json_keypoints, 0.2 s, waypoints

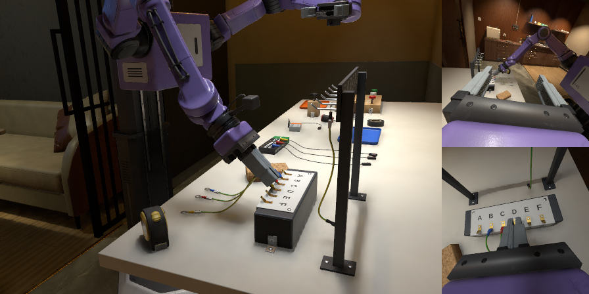R 624 -409 88, 69 9 -72, 12 -99 -1, 4. L 566 94 424, -17 -98 -7, -99 17 3, 94. Camera 896 -1022 354, -51 81 -29, 85 52 -4
{"right": {"points": [541.3, -419.8, 174.1, 622.6, -396.7, 88.0, 625.6, -420.7, 87.8]}, "left": {"points": [586.5, 212.1, 432.1, 509.8, 103.8, 425.2, 622.1, 84.5, 422.4]}}

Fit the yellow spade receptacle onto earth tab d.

{"right": {"points": [540.9, -422.6, 177.2, 621.0, -402.3, 89.7, 623.5, -422.2, 89.6]}, "left": {"points": [584.7, 211.6, 432.8, 508.2, 103.3, 425.7, 620.5, 84.1, 423.0]}}
